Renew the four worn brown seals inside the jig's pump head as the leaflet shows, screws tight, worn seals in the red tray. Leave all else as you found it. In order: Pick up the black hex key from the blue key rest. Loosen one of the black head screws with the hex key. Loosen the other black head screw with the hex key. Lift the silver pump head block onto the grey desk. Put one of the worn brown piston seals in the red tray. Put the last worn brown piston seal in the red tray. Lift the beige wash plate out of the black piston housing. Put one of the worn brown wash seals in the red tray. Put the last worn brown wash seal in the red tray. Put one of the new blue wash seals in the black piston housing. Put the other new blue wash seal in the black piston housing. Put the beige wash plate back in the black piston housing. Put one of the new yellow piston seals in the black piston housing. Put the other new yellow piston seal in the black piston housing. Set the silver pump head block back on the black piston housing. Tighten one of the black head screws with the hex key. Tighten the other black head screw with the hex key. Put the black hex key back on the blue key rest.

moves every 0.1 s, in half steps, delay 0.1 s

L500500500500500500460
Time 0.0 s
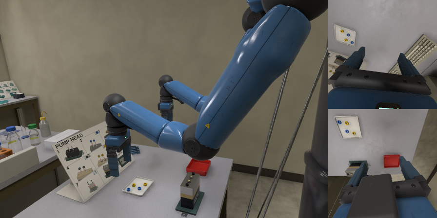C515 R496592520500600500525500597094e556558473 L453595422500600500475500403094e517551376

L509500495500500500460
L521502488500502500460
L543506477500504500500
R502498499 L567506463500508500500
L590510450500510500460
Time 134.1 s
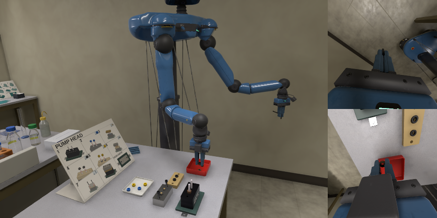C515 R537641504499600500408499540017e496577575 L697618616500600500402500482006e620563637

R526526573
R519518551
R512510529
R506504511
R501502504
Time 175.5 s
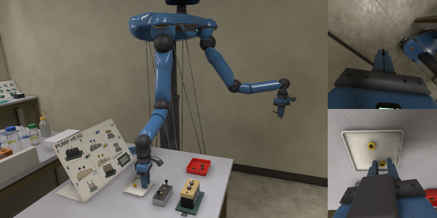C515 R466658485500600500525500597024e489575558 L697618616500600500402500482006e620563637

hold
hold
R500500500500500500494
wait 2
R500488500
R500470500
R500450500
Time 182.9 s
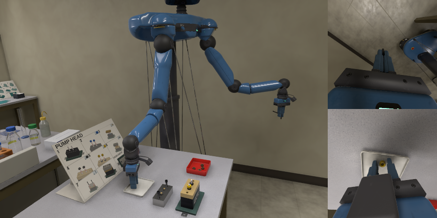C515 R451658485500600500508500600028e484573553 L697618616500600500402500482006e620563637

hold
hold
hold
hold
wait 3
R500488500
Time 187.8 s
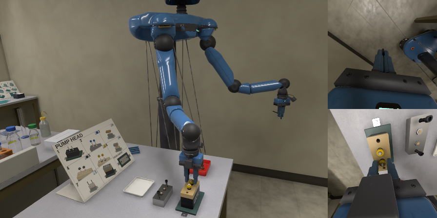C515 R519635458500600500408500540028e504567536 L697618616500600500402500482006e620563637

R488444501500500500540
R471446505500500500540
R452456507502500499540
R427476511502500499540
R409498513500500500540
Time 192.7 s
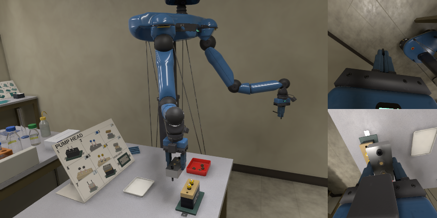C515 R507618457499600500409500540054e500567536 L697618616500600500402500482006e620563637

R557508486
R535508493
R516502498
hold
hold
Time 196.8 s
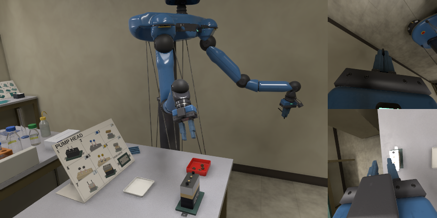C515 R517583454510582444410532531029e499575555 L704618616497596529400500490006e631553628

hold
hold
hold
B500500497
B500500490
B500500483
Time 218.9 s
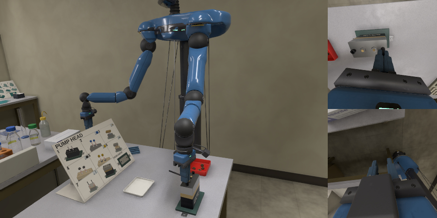C515 R351629627500600500538500592029e429568642 L512626446500600500423500437006e532559523

L508500504500616500500
L507498502500608500500
L506490501502566499500
L501482502500514500500
L497486500500456500500
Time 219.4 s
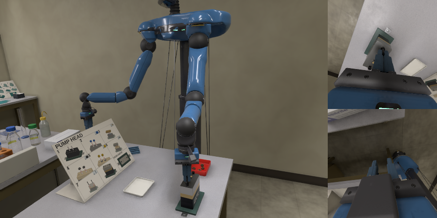C515 R351629626500600500538500592029e429568643 L513625446500600500400500502006e533560524

L494496499500408500500
L493498498500388500500
L492500496500386500500
L492500493500386500500
L495498494500384500500
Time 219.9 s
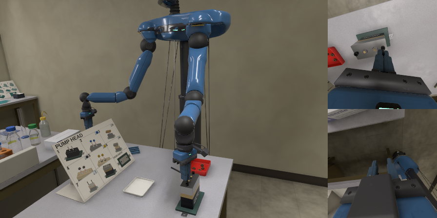C515 R351629627500600500538501592029e429568643 L512624445500600500435500424006e532559523

L497498492500384500500
L498498491500384500500
L501498492500384500500
L504500492500384500500
L505500494500384500500
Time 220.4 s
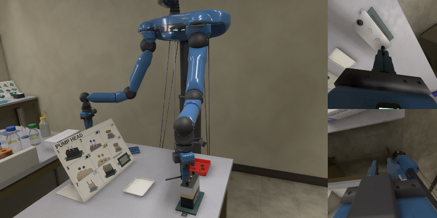C515 R351629627500600500538501592029e429568643 L511624443500600500548500412006e531556520

L506498495500386500500
L508498494500384500500
L509500495500384500500
L510500500500384500500
L510500503498384501500
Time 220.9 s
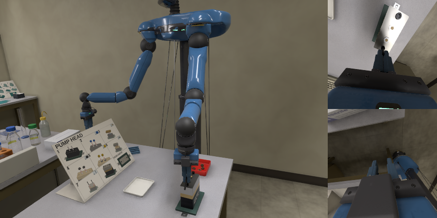C515 R351629627500600500538500592029e429568643 L514624442500600500600500503006e532556519

L508498504494384499500
L506498505491386495500
L505498506490386490500
L503500508491384489500
L501498507495384486500
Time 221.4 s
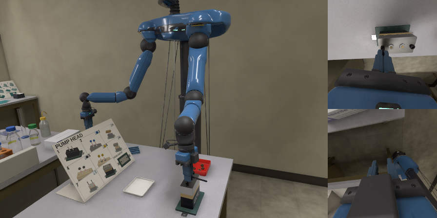C515 R351629627500600499538501592029e429568643 L515624443508600496543500590006e531558522

L501500507497384487500
L499502506499384486500
L498502504502392486500
L498502504501434494500
L500504503498476504500
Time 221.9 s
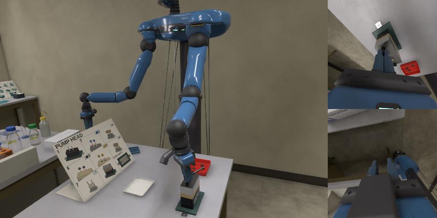C515 R351629626500600500538500592029e429568643 L515625445518598509452500588006e527550514

L502508503489496521500
L505508504480500533500
L504506502486502524500
hold
hold
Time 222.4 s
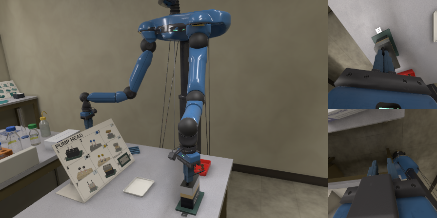C515 R351629627500600499538501592029e429568643 L515626445500600500450500587006e533559523

hold
L500500497500548500500
L502498493500598500500
L501498492501614502500
L499498493501614502500
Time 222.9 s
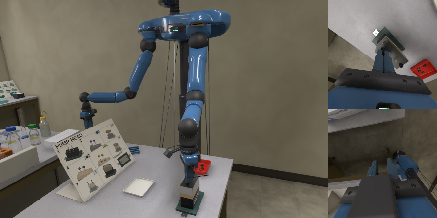C515 R351629627500600500538501592029e429568642 L516626444500600500506500600006e533558521

L497498492500616500500
L495498494500616500500
L494498495498614501500
L492498496498616501500
L493498498500616500500
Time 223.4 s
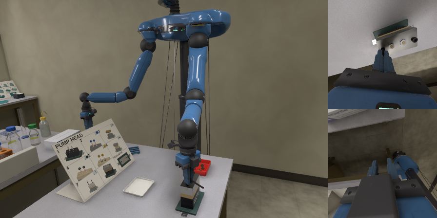C515 R351629627500600500538500592029e429568642 L514626442500600500592500540006e532556519

L492498499500616500500
L491498502500616500500
L492498503500616500500
L494498505500616500500
L495498506500616500500
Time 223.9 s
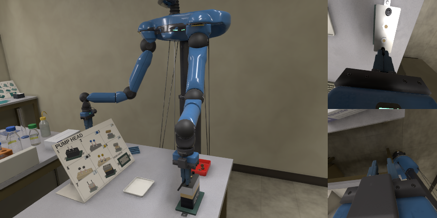C515 R351629627500600500538500592029e429568643 L512626442500600500577500436006e531556519

L496500508500616500500
L496500508500614500500
L499500508502614499500
L500500510502616499500
L502500509501616502500
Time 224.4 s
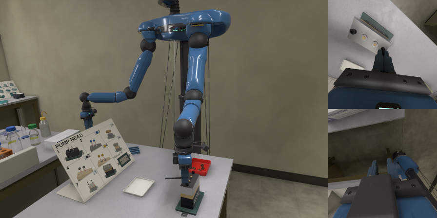C515 R351629627500600500538500592029e429568643 L511627444501600500478500402006e531557521

L505500509501616502500
L506500508500616500500
L508500507500616500500
L508500504500616500500
L507498502500606500500
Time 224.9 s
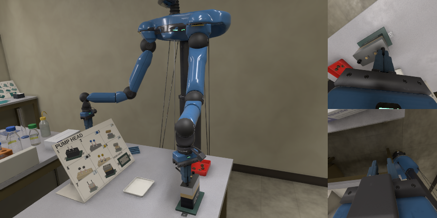C515 R351629627500600500538500592029e429568642 L513627446500600500403500476006e532559523

L506490501500566500500
L501484502500516500500
L497486500500456500500
L494494499500408500500
L493498498500388500500
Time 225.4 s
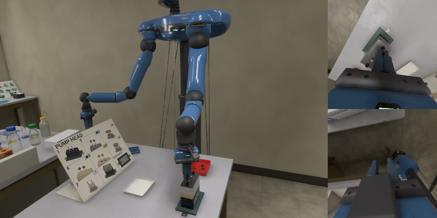C515 R351629627500600499538501592029e429568643 L513624446500600500405500469006e533559523

L492500496500384500500
L492500493500384500500
L495500494500386500500
L497498492500386500500
L498498491500384500500
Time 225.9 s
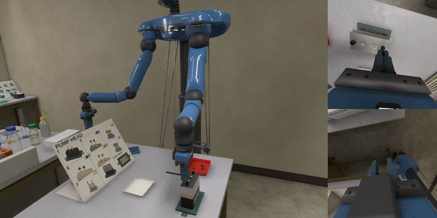C515 R351629627500600500538500592029e429568643 L511624444500600500483500401006e531558521

L501498492500384500500
L504500492500384500500
L505500494500384500500
L508498494500384500500
L509498495500384500500
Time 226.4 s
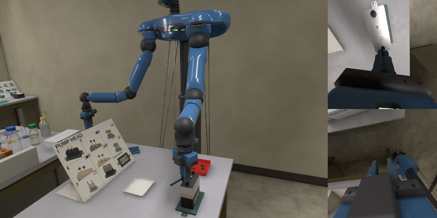C515 R351629627500600500538500592029e429568643 L512624442500600500581500441006e531556519

L508498497500386500500
L507500499500386500500
L508500501498384501500
L508500504493384498500
L508498507491384495500
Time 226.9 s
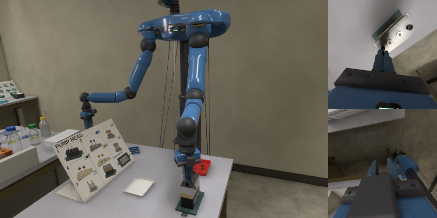C515 R351629627500600500538500592029e429568643 L514624442501600499589500545006e532557520

L505498506490384490500
L503498508491384489500
L502498506493384488500
L501500507497384487500
L498502507502386486500
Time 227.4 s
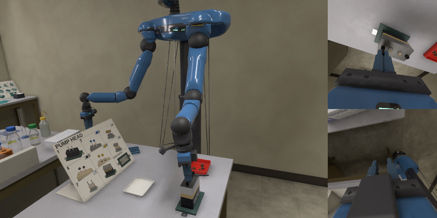C515 R351629627500600499538501592029e429568643 L515624444514599501500499600006e529556520

L498502504502394486500
L500502503499432493500
L500506503498476504500
L502510503489496521500
L505508504480500533500
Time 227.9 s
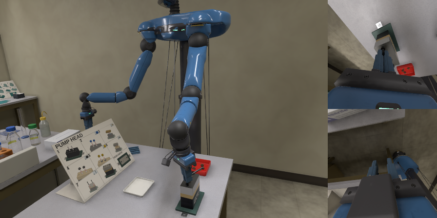C515 R351629626500600500538500593029e429568642 L515626445511599507450500587006e530554517

L504506502486500524500
L501502502496500508500
hold
hold
L500500497500548500500
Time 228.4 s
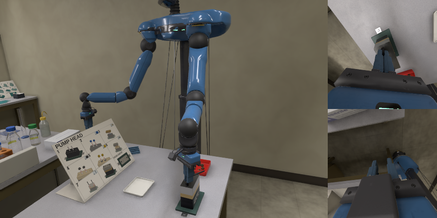C515 R351629626500600500538500592029e429568642 L515627445500600500450500587006e533559523

L502498493500594500500
L502498493500608500500
L499498493500608500500
L498498494500610500500
L495498494500610500500
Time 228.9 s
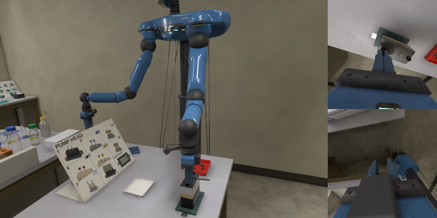C515 R351629627500600500538500592029e429568643 L515627443500600500543500590006e533557520

L495498494500610500500
L494498495500610500500
L493498498500610500500
L492498499500608500500
L493498501501608502500
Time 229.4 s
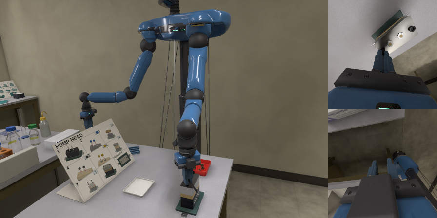C515 R351629627500600500538500592029e429568643 L514627442500600500600500508006e532556519

L491498502501610502500
L492498503500610500500
L494498505500608500500
L495498506500608500500
L496498508500610500500
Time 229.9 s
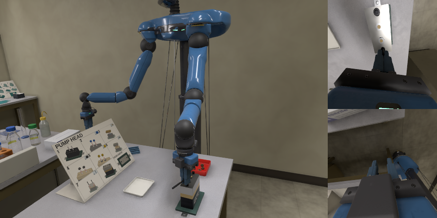C515 R351629627500600500538500592029e429568643 L512627443500600500557500418006e531556519

L497498510500610500500
L499498508500610500500
L502498509501608502500
L502498509501602502500
L502490506500564500500
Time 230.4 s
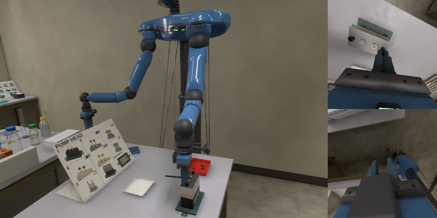C515 R351629627500600500538500592029e429568643 L511627445500600500460500408006e532558522

L501482502500514500500
L499486498503462508500
L499494496504424515500
L502498493503408518500
L504500495502404519500
